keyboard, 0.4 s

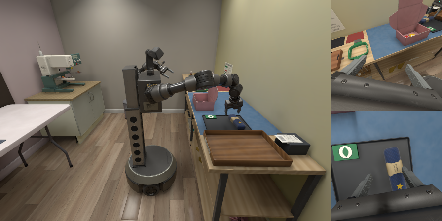R 494 520 1049, 15 95 29, 99 -17 2, 82. L 47 382 1784, 82 50 -28, -47 31 -83, 110. Base. Camera 615, -1 42 91, 100 2 0

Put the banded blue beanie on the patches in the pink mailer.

R> d21 f4 s28 l1
